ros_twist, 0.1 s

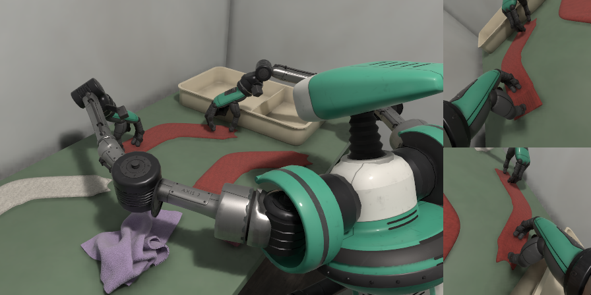R 674 21 23, 0 2 -100, 55 84 2, 41, tips 15 19 124, 23 75 125, 6 75 125, -10 40 66, -22 39 60. L 703 319 16, 1 -1 -100, -40 92 -1, 37, tips 15 -21 124, 24 -73 125, 6 -73 125, -10 -40 66, -21 -39 60. Base. Camera -281 637 644, 72 -46 -52, -51 -86 6

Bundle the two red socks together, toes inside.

right_twist: {linear: {x: 0.003, y: -0.002, z: -0.014}, angular: {x: 0.00, y: 0.00, z: 0.00}}
right_gripper: {position: 0.041}
right_thumb: {thumb_x: 0.000, thumb_y: 0.000, thumb_z: 0.000}
right_index: {index_x: 0.000, index_y: 0.000, index_z: 0.000}
right_middle: {middle_x: 0.000, middle_y: 0.000, middle_z: 0.000}
right_ring: {ring_x: 0.000, ring_y: 0.000, ring_z: 0.000}
right_little: {little_x: 0.000, little_y: 0.000, little_z: 0.000}
left_twist: {linear: {x: -0.001, y: 0.000, z: -0.007}, angular: {x: 0.00, y: 0.00, z: 0.00}}
left_gripper: {position: 0.037}
left_thumb: {thumb_x: 0.000, thumb_y: 0.000, thumb_z: 0.000}
left_index: {index_x: 0.000, index_y: 0.000, index_z: 0.000}
left_middle: {middle_x: 0.000, middle_y: 0.000, middle_z: 0.000}
left_ring: {ring_x: 0.000, ring_y: 0.000, ring_z: 0.000}
left_little: {little_x: 0.000, little_y: 0.000, little_z: 0.000}
cmd_vel: {linear: {x: 0.000, y: 0.000}, angular: {z: 0.00}}
